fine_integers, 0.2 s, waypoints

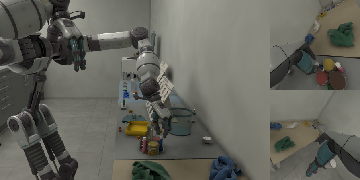R 460 -386 1298, -1 1 -100, 75 -66 -1, 119, tips 21 -14 152, 30 130 154, 6 130 155. L 744 -40 905, 2 -1 -100, -84 54 -2, 13, tips 21 -35 153, 23 -82 155, 8 -55 93. Base. Camera 953 -1176 1417, -29 93 -24, 95 30 1
46014,-38601,129814,-28600,-12828,50,11900,2132,-1358,15191,2993,12960,15360,577,13028,15451,74362,-3986,90483,-14984,27467,-263,1336,2138,-3464,15338,2326,-8208,15526,823,-5471,9308,0,0,0

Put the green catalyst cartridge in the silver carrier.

45987,-38636,129814,-28596,-12827,48,11900,2124,-1353,15192,2996,12954,15362,572,13022,15453,73942,-3461,91983,-14979,27462,-249,1313,2100,-3406,15357,2271,-8258,15501,820,-5479,9327,2,-8,-2
